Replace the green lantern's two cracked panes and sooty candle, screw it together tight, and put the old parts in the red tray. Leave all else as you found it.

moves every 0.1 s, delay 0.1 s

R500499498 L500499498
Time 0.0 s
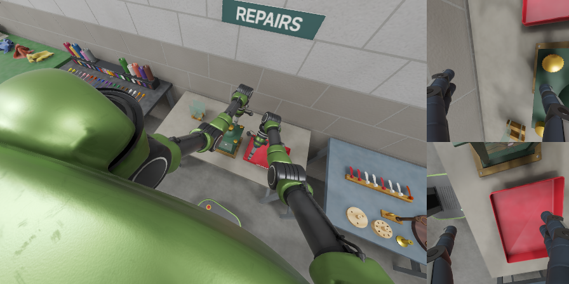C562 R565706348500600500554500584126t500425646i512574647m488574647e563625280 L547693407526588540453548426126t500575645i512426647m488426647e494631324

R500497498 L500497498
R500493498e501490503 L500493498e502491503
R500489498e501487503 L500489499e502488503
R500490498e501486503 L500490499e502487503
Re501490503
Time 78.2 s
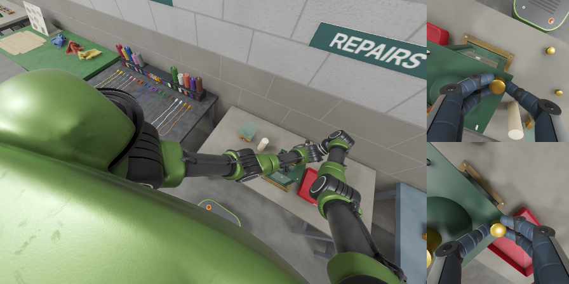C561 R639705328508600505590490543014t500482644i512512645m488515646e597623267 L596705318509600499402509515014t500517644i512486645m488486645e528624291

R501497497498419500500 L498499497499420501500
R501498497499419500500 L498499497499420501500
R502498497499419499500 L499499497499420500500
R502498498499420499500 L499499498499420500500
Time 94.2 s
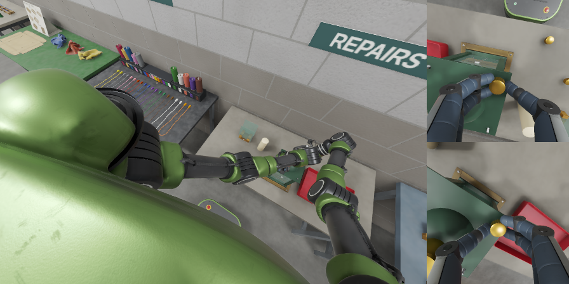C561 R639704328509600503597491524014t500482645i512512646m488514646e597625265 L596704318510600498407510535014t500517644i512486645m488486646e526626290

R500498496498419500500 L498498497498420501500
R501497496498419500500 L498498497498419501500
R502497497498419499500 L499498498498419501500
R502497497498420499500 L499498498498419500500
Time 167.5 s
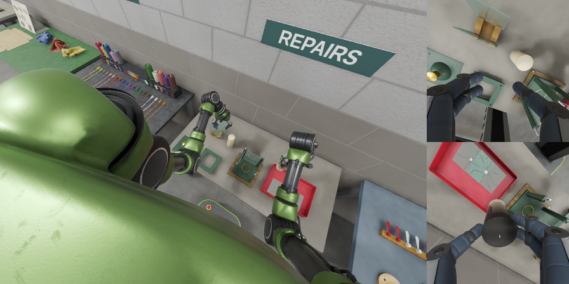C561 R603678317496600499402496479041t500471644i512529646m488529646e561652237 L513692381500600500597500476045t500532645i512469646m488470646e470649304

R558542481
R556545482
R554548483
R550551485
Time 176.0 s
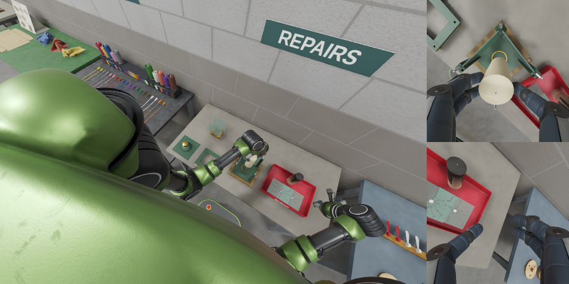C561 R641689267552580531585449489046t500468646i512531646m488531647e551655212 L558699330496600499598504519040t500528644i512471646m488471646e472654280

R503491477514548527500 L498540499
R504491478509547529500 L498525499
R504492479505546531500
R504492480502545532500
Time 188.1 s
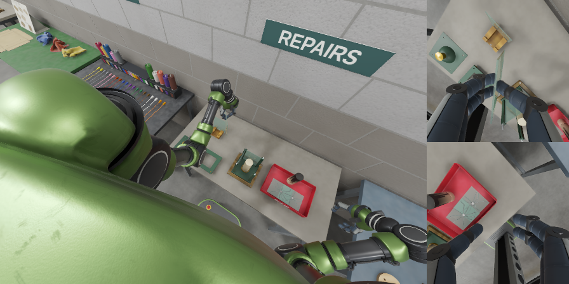C561 R643683251500600500527500404046t500468646i512531646m488531647e568654215 L521676389490600500599510508000t500504644i512491646m488491646e476645312

L522488484500517500500
L516491488500512500500
L509494492500508500500
L504496495499504500500
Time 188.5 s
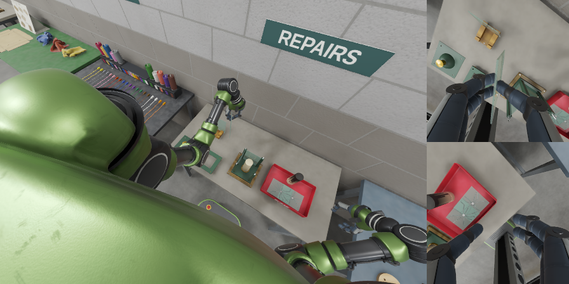C561 R643683251500600500527500404046t500468646i512531646m488531647e567654215 L528673385490599502599510490000t500504644i512491646m488491646e479644312

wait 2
L499499499
hold
L500498497
L509494485500503500500t500467475
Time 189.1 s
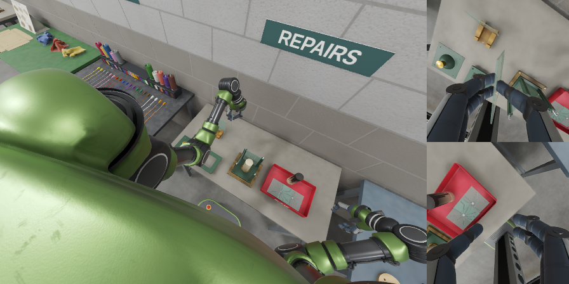C561 R643683251500600500527500404046t500468646i512531646m488531647e568654215 L529672384490599501599510488000t500504644i512491646m488491646e480643313

L520489471500507501500
L531485455500511501500
L538483445499513501500
L543486439499514501500
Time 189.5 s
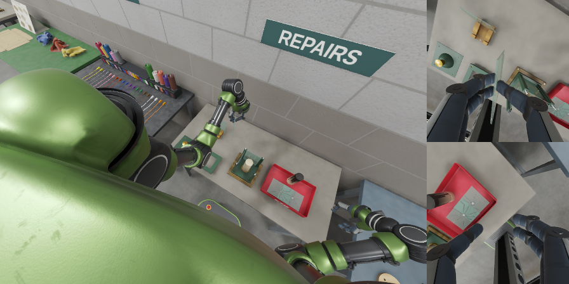C561 R643683251500600500527500404046t500468646i512531646m488531647e568654215 L534670378489599502598511483000t500504644i512491646m488491646e482644310

L544490436498515502500
L545495435498515502500
L545499435498515502500
L545502436499515501500
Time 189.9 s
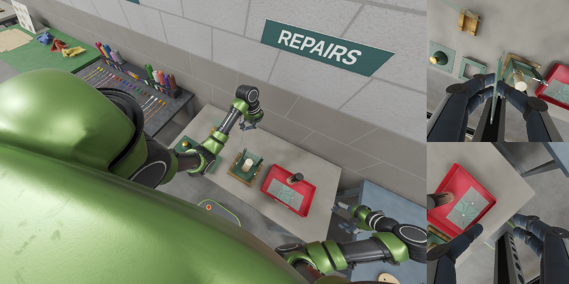C561 R643684251500600500527500404046t500468646i512531646m488531647e567654216 L547667360488599502594513468000t500504644i512491646m488491646e487646304

L544503436499514501500
L541503440499514501500
L537503445499512501500
L531504454499509501500
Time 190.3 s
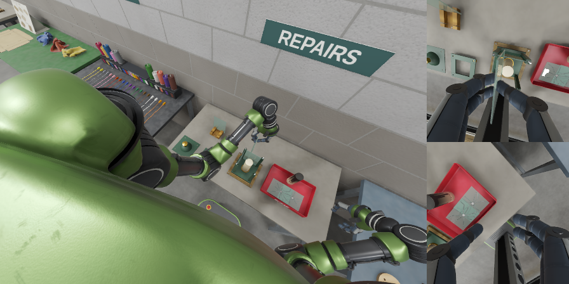C561 R643684251500600500527500404046t500468646i512531646m488531647e567654216 L561668341486599504588514454000t500504644i512491646m488491646e492646298

L525505463
L519506471499503500500
L515506477
L509505484
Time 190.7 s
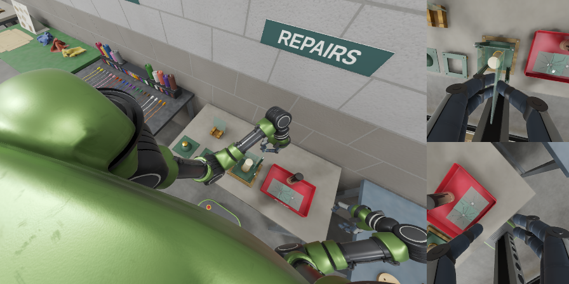C561 R643684251500600500527500404046t500468646i512531646m488531647e567654216 L570669328485599504584515447000t500504644i512491646m488491646e495646294

hold
Lt500467476i500532480m500532480
hold
hold
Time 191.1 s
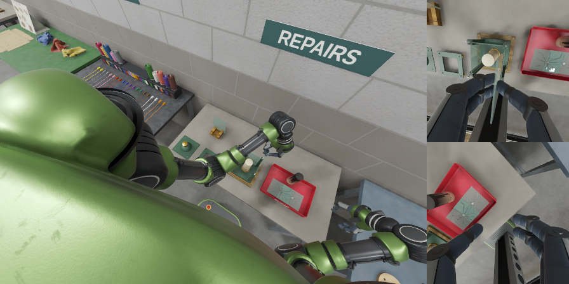C561 R643684251500600500527500404046t500468646i512531646m488531647e567654216 L572671324485599504583514447000t500504644i512491646m488491646e496646292

L499499500
L499500501
L499502501
L499504501
L499506500
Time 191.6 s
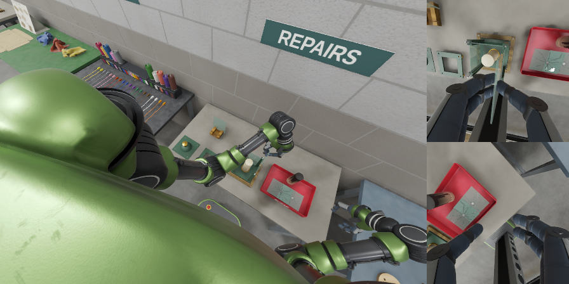C561 R643684251500600500527500404046t500468646i512531646m488531647e567654216 L573672325486599504583514446000t500504644i512491646m488491646e496646292

L498507500
L498507500
L498507500
L498507500
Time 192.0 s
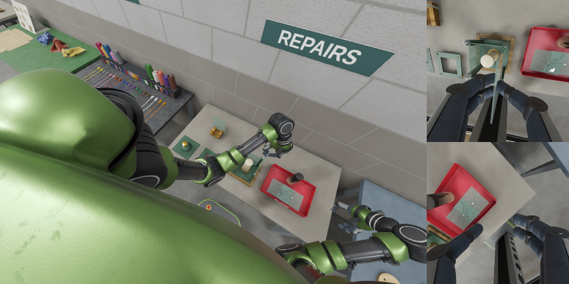C561 R643684251500600500527500404046t500468646i512531646m488531647e567654216 L573674325486599504583514446000t500504644i512491646m488491646e495646292

L498507499
L498507499
L499507499
L499506500
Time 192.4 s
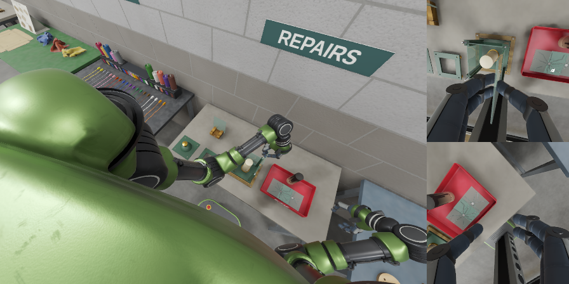C561 R643684251500600500527500404046t500468646i512531646m488531647e567654216 L573676325486599504583514447000t500504644i512491646m488491646e495646292

L500504501
L500503502
L500503502
L499504501t500468477i500532479
